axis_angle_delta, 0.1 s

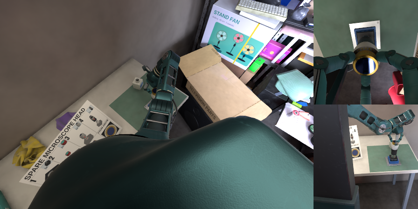R 451 -318 204, 0 1 -100, -42 -91 -1, 43, tips 0 -30 152, 26 15 152, -26 15 152. Base. Camera 82 -40 915, 37 -28 -89, -61 -79 0

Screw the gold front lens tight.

position: 0.0 0.0 0.1; rotation: -0.02 0.02 -1.00 16.5; gripper: 2.6; thumb: 0.0 1.2 -0.5; index: -1.6 -1.0 -0.8; middle: 1.6 -0.9 -0.7
base: 0.0 0.0 0.0
